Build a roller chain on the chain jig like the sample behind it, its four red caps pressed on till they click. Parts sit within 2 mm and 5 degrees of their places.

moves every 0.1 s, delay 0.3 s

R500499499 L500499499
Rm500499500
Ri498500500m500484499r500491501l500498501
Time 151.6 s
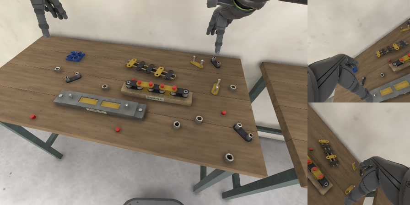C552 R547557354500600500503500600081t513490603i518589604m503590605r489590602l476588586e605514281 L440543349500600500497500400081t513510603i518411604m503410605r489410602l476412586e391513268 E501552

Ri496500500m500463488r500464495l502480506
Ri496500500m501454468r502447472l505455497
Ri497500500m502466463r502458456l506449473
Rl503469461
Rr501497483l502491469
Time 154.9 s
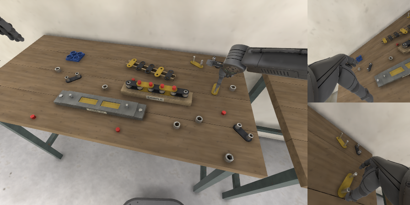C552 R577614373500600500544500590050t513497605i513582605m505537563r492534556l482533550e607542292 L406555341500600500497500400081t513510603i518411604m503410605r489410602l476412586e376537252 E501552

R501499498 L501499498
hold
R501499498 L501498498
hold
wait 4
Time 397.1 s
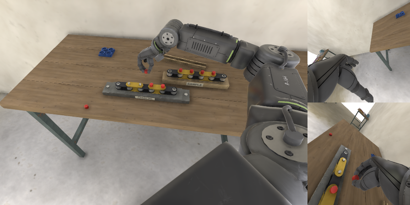C551 R492603375500600500411500546010t513528605i520551605m506549605r492535549l482534544e580562332 L362554266500600500554500416081t513510603i518411604m503410605r489410602l476412586e387537177 E467551

R497511495
R499506497
hold
hold
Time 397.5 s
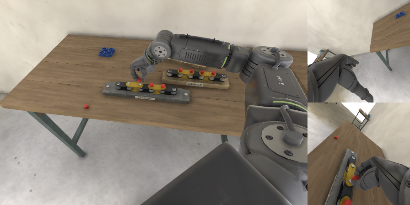C551 R488608369500600500411500545010t513528605i520551605m506549605r492535549l482534544e579564332 L362554266500600500554500416081t513510603i518411604m503410605r489410602l476412586e387537177 E467551

R501500500
hold
hold
hold
R501499499
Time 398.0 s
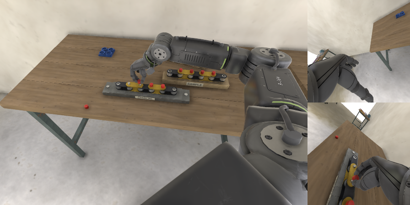C551 R488609369500600500411500545010t513528605i520551605m506549605r492535549l482534544e578564332 L362554266500600500554500416081t513510603i518411604m503410605r489410602l476412586e387537177 E467551

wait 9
R502502500502500500500
R503504500503500501500
R503506500503500501500
R502507500
R501508500
R501508499
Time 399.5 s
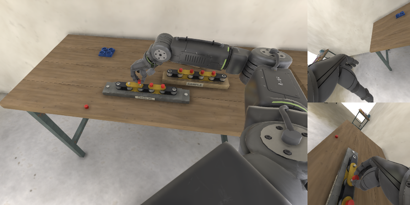C551 R488610369500600502411499545010t513528605i520551605m506549605r492535549l482534544e579564332 L362554266500600500554500416081t513510603i518411604m503410605r489410602l476412586e387537177 E467551

R501505499
hold
hold
R501501500t500506498i500499500r500500499
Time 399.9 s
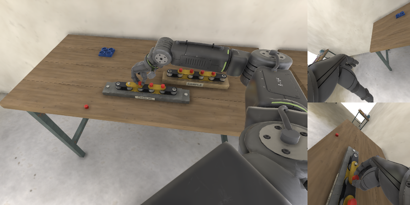C551 R488613370499600503411498545009t513528605i520551605m506549605r492535549l482534544e579565332 L362554266500600500554500416081t513510603i518411604m503410605r489410602l476412586e387537177 E467551

Rt500502499m500498499
Rt500499500i500501500m500501500r500500501
Rt500499500i500501500m500502500r500500501
R501499499t500498500i500502500m500502500
R501497499t500498500i500503500m500503500
R500492499t500494500i500506500m500507500r500500501l500500501
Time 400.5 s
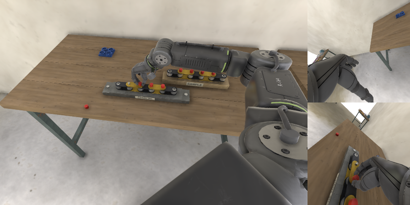C551 R488613370499600503411498545012t513526605i520552605m506550605r492535549l482534544e579565332 L362554266500600500554500416081t513510603i518411604m503410605r489410602l476412586e387537177 E467551

R498487498t500494500i500507500m500508500l501499502
R488485495i500504500r500500503l501498503
R475485490
R457488484l500499502
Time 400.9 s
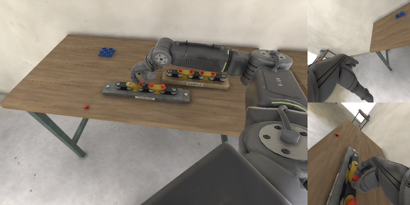C551 R488611369499600503411498545023t513521605i520557605m506557605r492535550l482534545e579565332 L362554266500600500554500416081t513510603i518411604m503410605r489410602l476412586e387537177 E467551

R444490479499500500500r499500502
R435493475l500500501e443506516
R432496474499500500500l500500501e439506513
R433500474r500500501e437505509
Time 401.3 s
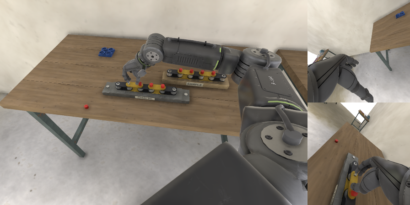C551 R476607365499600502411498545027t513520605i520559605m506559605r492535553l482532548e570566336 L362554266500600500554500416081t513510603i518411604m503410605r489410602l476412586e387537177 E467551

R437504475e438507504
R443509478500500500500r500499501l500501501e444506500
R450514480499500500500
R456520483
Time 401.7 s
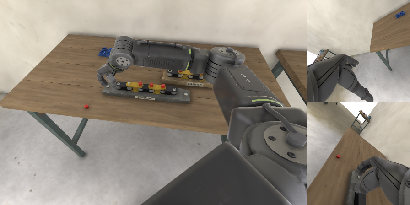C551 R453607357500600501411499545027t513519605i520559605m506559605r491535554l482532549e549568339 L362554266500600500554500416081t513510603i518411604m503410605r489410602l476412586e387537177 E467551

R461525485r500499501
R469525488
R478522491
R488516494
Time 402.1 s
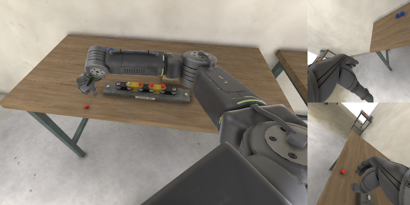C551 R436613350501600500411501545027t513519605i520559605m506559605r491534555l482533550e532571337 L362554266500600500554500416081t513510603i518411604m503410605r489410602l476412586e387537177 E467551

R495511497
R500506499
hold
hold
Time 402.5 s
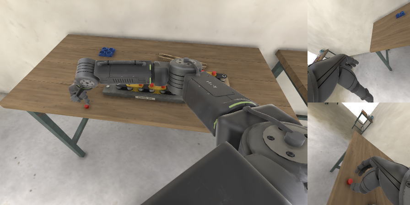C551 R430619348500600500411500545027t513519605i520559605m506559605r491533556l482533550e526574335 L362554266500600500554500416081t513510603i518411604m503410605r489410602l476412586e387537177 E467551

hold
hold
hold
hold
R502499500
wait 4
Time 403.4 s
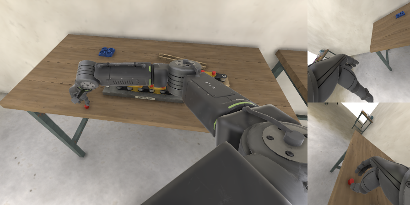C551 R430620348500600500411500545027t513519605i520559605m506559605r491533556l482533550e526575335 L362554266500600500554500416081t513510603i518411604m503410605r489410602l476412586e387537177 E467551

hold
R502507500
R503514500
R503518500
R502516499
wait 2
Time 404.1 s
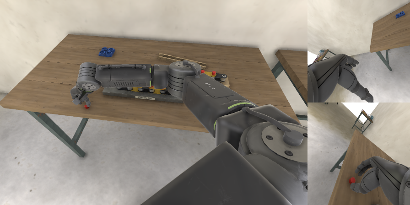C551 R430624348500600500411500545027t513519605i520559605m506559605r491533556l482533550e527576334 L362554266500600500554500416081t513510603i518411604m503410605r489410602l476412586e387537177 E467551

hold
R502500500
hold
hold
hold
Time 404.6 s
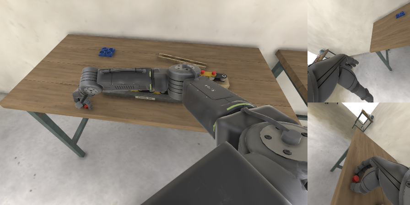C551 R430626348500600500411500545027t513519605i520559605m506559605r491533556l482533550e527578334 L362554266500600500554500416081t513510603i518411604m503410605r489410602l476412586e387537177 E467551

Rt500506500i500496500m500495500
hold
Rt500505500i500496500m500495500
Rt500505500i500496500m500495500
Rt500505500i500496500m500495500
Rt500505500i500496500m500495500
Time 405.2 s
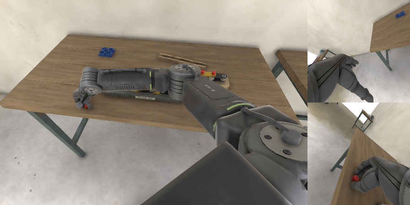C551 R430626348500600500411500545018t513525605i520555605m506555605r491533556l482533550e527578334 L362554266500600500554500416081t513510603i518411604m503410605r489410602l476412586e387537177 E467551

Rt499500500i500496500m500495500
Rt500504499i499499500m500498499
Rt501510497i499498499m499497498r500500498l501500498
Rm499498498
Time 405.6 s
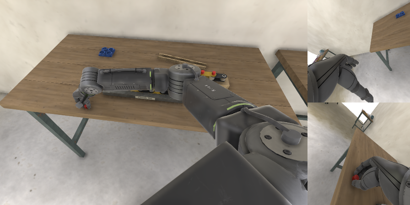C551 R430626348500600500411500545011t513527605i521551605m506550606r491533556l482533550e527578334 L362554266500600500554500416081t513510603i518411604m503410605r489410602l476412586e387537177 E467551

R502495500t501510497i499496499m500496498r500500497l501500498
R504487501l500500498
R510475504t500508498r500500498l500500498
R519463509i499494498r500500498l500500498
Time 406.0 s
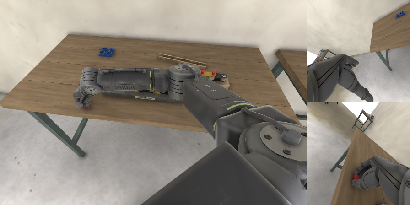C551 R430626348500600500411500545010t513529605i520552605m505550605r491533554l482533548e527578334 L362554266500600500554500416081t513510603i518411604m503410605r489410602l476412586e387537177 E467551

R526457512t500507498i499495498m499496499r500500498e523477512
R531459514t500506498i500496499m499497499r500501498l500501499
R534466516t500508498l500501499
R537474518m500497499
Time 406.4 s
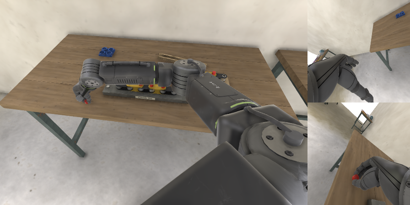C551 R435616351500600500411500545009t513529605i520552605m506550605r492533551l482533546e532573337 L362554266500600500554500416081t513510603i518411604m503410605r489410602l476412586e387537177 E467551

R544483522i499495499r500501499l500501499
R552490526t501508497
R559496529i499495498r500501499
R563501531r500501499
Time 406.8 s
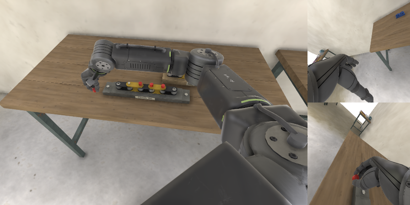C551 R447606357500600500411500545009t512529605i520552606m505550605r492534550l482534545e544568339 L362554266500600500554500416081t513510603i518411604m503410605r489410602l476412586e387537177 E467551

R558505528
R547508523e536496493
R532509515
R518508508
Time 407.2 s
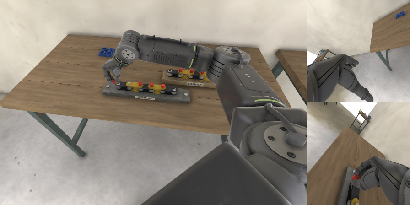C551 R467606367500600500411500545009t513529604i520552605m505550605r492536549l482535544e561567338 L362554266500600500554500416081t513510603i518411604m503410605r489410602l476412586e387537177 E467551

R508506503
hold
hold
hold
